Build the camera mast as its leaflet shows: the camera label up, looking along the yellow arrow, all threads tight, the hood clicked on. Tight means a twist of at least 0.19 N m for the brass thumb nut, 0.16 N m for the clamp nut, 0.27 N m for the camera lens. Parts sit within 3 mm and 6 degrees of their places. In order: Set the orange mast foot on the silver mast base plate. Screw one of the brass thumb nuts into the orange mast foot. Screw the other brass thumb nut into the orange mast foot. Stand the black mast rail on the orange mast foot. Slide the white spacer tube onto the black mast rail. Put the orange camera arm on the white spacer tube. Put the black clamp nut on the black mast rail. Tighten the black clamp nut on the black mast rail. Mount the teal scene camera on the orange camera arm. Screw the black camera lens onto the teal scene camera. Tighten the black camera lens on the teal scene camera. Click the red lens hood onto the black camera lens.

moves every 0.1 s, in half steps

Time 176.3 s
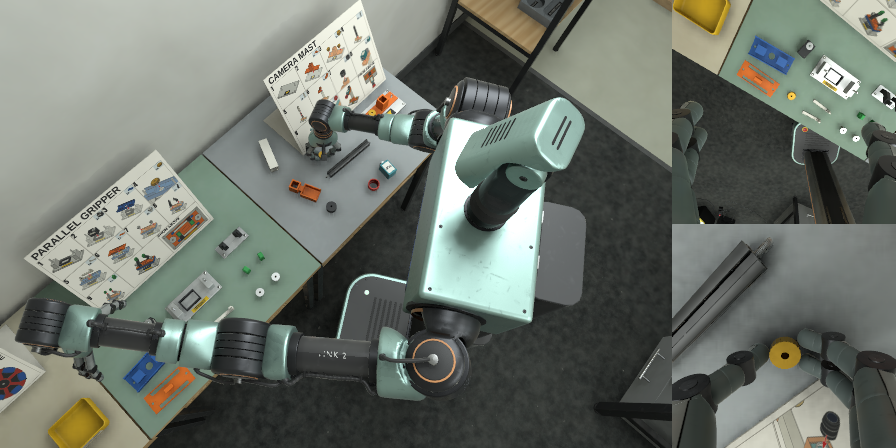C570 R504851435500600500400500490022t500480645i512519647m488519647e573763406 L394754275500600500523500597126t500575645i512426647m488426647e473708267

Rt500504500i500495500m500495500
Rt500504500i500495500m500495500
Rt500501500i500499500m500499500
Rt500511496i500491497m500492497
Rt500522490i500483493m500484493
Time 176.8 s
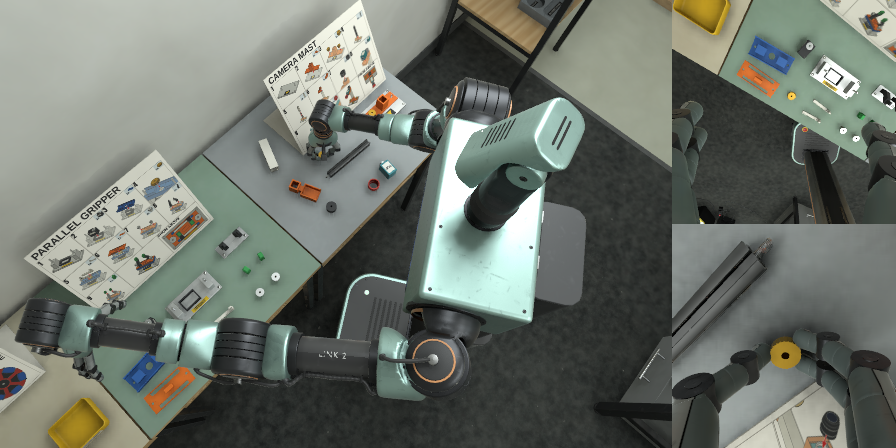C570 R504851435500600500400500490016t500483645i512515647m488516647e573763406 L394754275500600500523500597126t500575645i512426647m488426647e473708267

Rt500529485i500477489m500478490
Rt500527485
Rt500527486i500476489m500477490
hold
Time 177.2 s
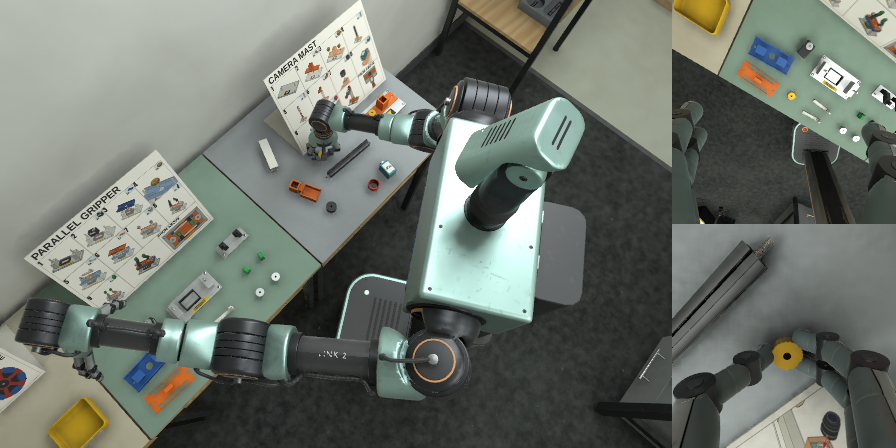C570 R504851435500600500400500490014t500485644i512515647m488516646e573763406 L394754275500600500523500597126t500575645i512426647m488426647e473708267

hold
R502482498
R502462500
R502440511502498502500
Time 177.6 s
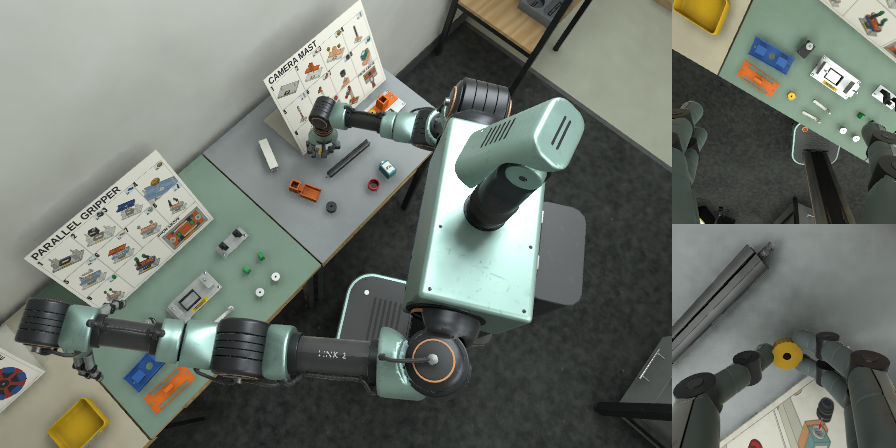C570 R504846436499600500400499490014t500484645i512515647m488516646e575763407 L394754275500600500523500597126t500575645i512426647m488426647e473708267

R503426523505496505500
R507426544508492510500
R515432566510488510500
R524442579511488508500
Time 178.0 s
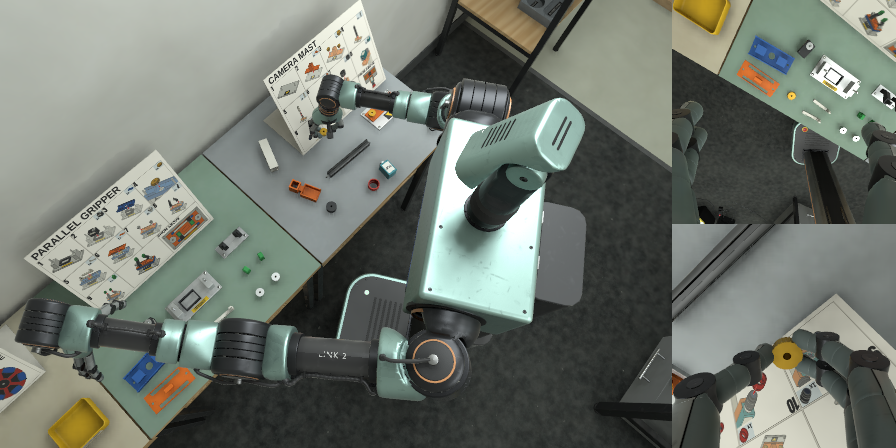C570 R506830448492599507402494483014t500485645i512515647m488515646e584758418 L394754275500600500523500597126t500575645i512426647m488426647e473708267

R534452583509490506500
R544458583508492502500
R552464584507494497500
R560474582503500495500
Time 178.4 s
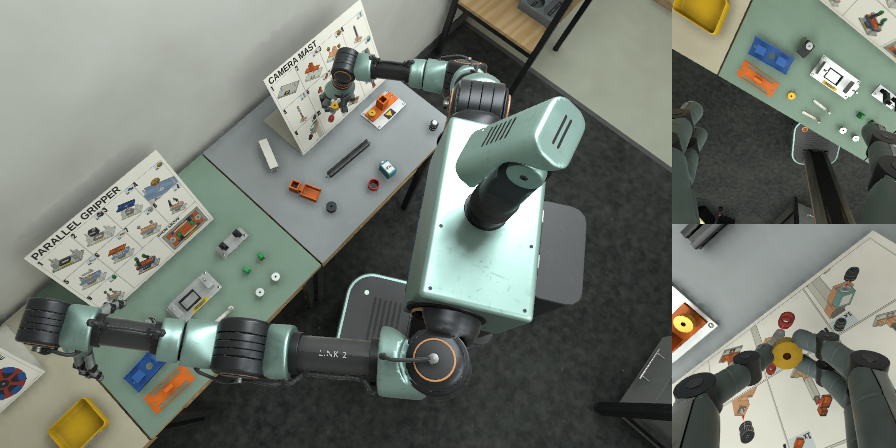C570 R515822467492599512403495478014t500485645i512515647m488515646e592745432 L394754276500600500523500597126t500575645i512426647m488426647e473708267

R567482582501504494500
R572492575501508494500
R579502570499514494500
R584514557495520493500
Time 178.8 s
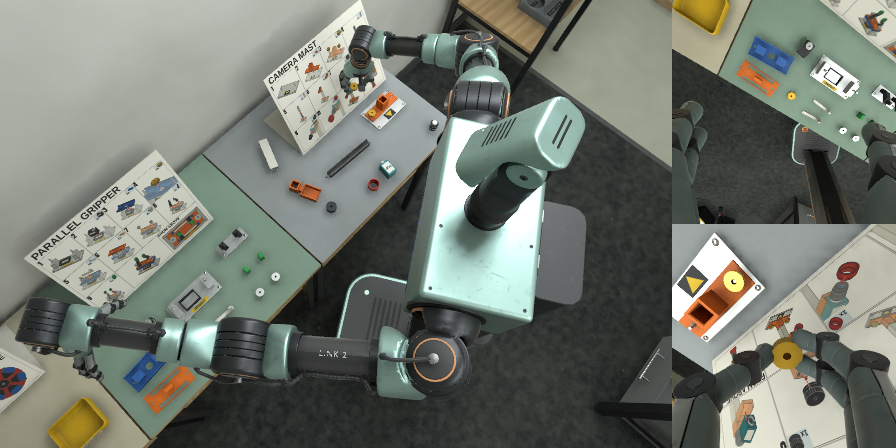C570 R532822484498599512401499486014t500485645i512515647m488515646e596733441 L394754276500600500523500597126t500575645i512426647m488426647e473708267

R589524545493524494500
R589530535492526498500
R592536530492530498500
R593540526492534500500
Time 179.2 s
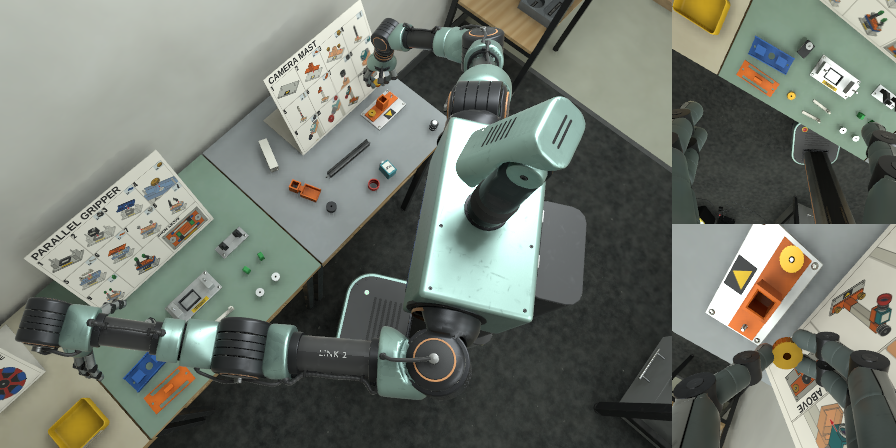C570 R551830492501600505400501508014t500485645i512515647m488515646e599729442 L394754276500600500523500597126t500575645i512426647m488426647e473708267

R582542517491534502500
R562544505493528503500
R540544496496520501500
R520530494498510502500
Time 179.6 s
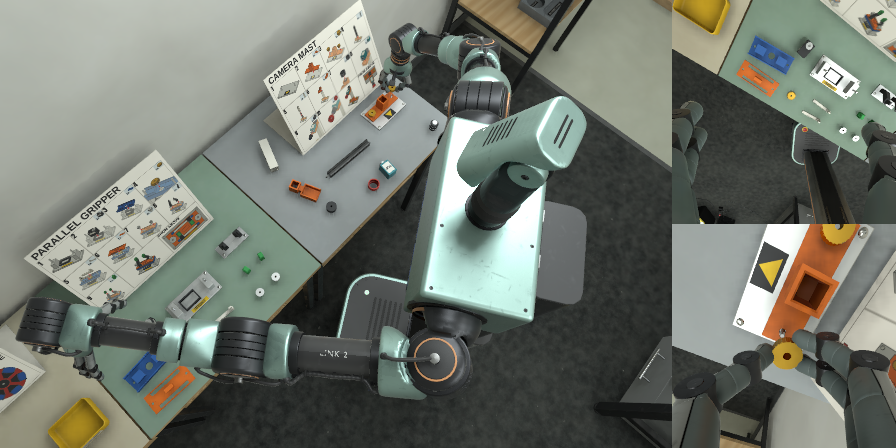C570 R563840494500600500404500526014t500485645i512515647m488515646e598735439 L394754276500600500523500597126t500575645i512426647m488426647e473707267

R507516497
R500506498
R500500498502500498500
hold
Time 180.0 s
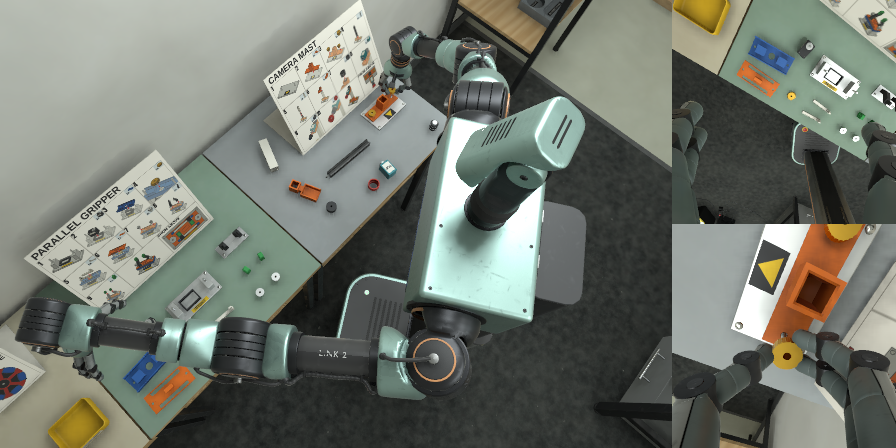C570 R563842494500600500404500527014t500485645i512515647m488515646e596737438 L394754276500600500523500597126t500575645i512426647m488426647e473707267

hold
hold
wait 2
R501496496
R501496494
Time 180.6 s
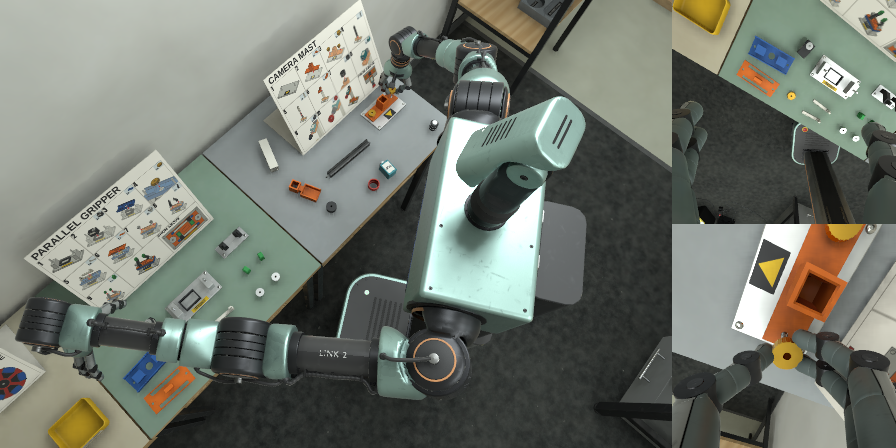C570 R563842494500600500404500527014t500485645i512515647m488515646e596737438 L394754276500600500523500597126t500575645i512426647m488426647e473707267

hold
hold
hold
R500498498
R502502498500500502500
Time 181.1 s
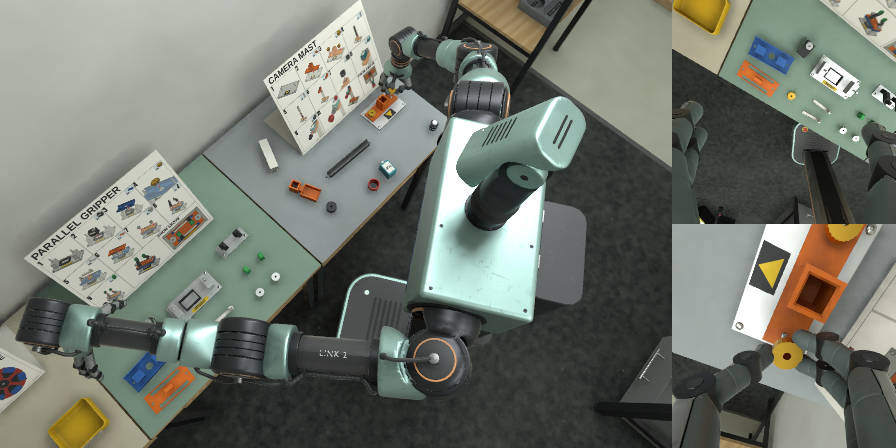C570 R563842493500600500404500527014t500485645i512515647m488515646e596737438 L394754276500600500523500597126t500575645i512426647m488426647e473707267

R503506496
R503508496
R503508496
R500506498t500525487i500475488m500477489
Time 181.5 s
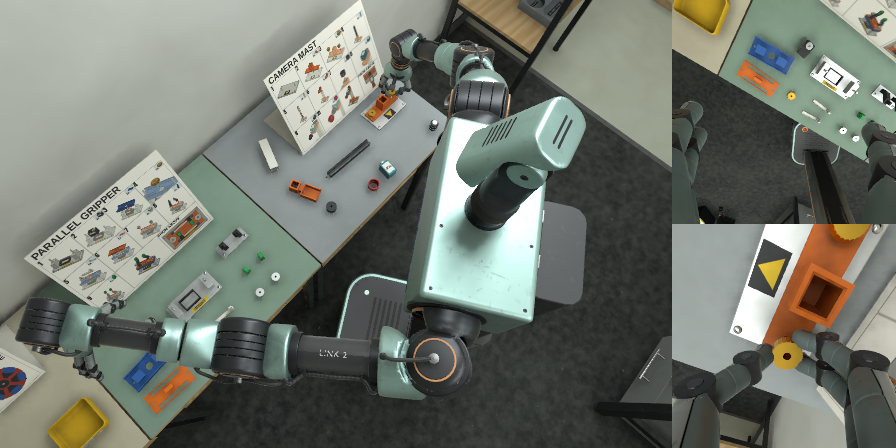C570 R563845493500600500404500527014t500484645i512515647m488515646e595739437 L394754276500600500523500597126t500575645i512426647m488426647e473707267

R502506498
R501506496
R501506496
R502508498
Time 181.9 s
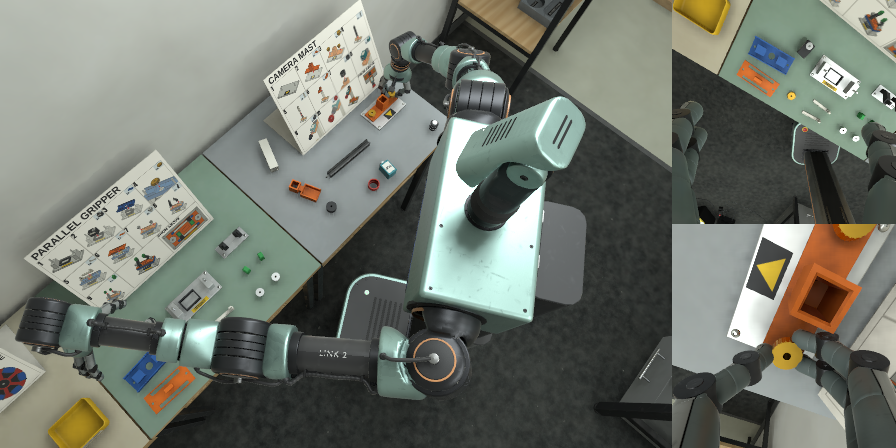C570 R563847493500600500404500527014t500484645i512515647m488515646e593740436 L394754276500600500523500597126t500575645i512426647m488426647e473707267

R502506498
R500504498
R500504498
R502498498
